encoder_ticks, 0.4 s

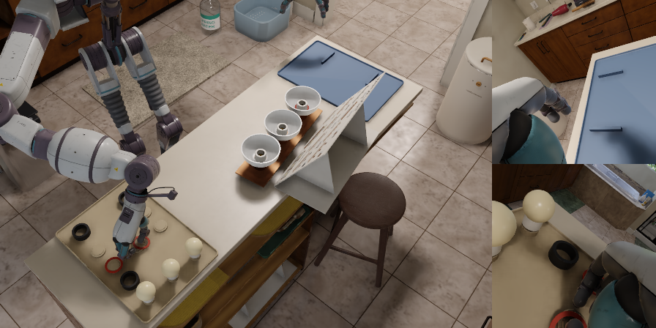R joints 94 48 -85 88 44 -94 110, 803 -392 17, 0 0 -100, 37 -93 -1, 7, tips 24 38 133, 27 78 136, 8 54 93. L joints 119 119 -95 137 55 -77 66, 382 613 194, 0 0 -100, -71 -71 0, 119, tips 22 22 148, 30 -138 149, 6 -138 150. Torso joints 490. Camera 1557 -551 1267, -50 38 -78, 60 80 0
3114,2600,1084,3050,2545,982,3296,7,24,38,133,27,78,136,8,54,93,3401,3406,972,3608,2679,1171,2796,119,22,22,148,30,-138,149,6,-138,150,490

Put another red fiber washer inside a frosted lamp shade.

3111,2599,1084,3048,2543,984,3297,8,24,38,133,26,78,136,8,54,93,3401,3406,972,3608,2679,1170,2796,119,21,22,147,30,-138,149,6,-138,150,490
